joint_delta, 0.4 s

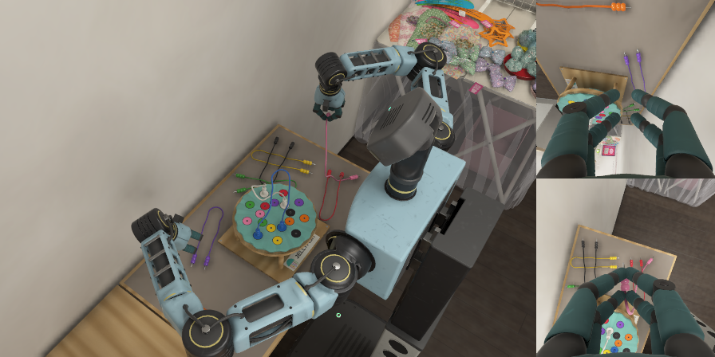R joints 100 66 -83 126 -89 112 40, 391 -284 319, 9 -27 -96, -95 -31 0, 0, tips 19 -4 132, 19 5 133, -19 7 133, -19 -8 133. L joints 95 71 -99 101 -67 70 35, 478 266 228, 6 -44 -89, 99 17 -2, 14, tips 19 15 131, 19 -15 131, -19 -15 131, -19 15 131. Torso joints 752. Base. Camera -92 681 1360, 36 -49 -79, -80 -60 0

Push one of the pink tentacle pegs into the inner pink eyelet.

R687412432248638496179500t500523486i500465475m500466476r500535475 L442409526184634549259499t500500500i500501500m500500500r500500500 B500500500
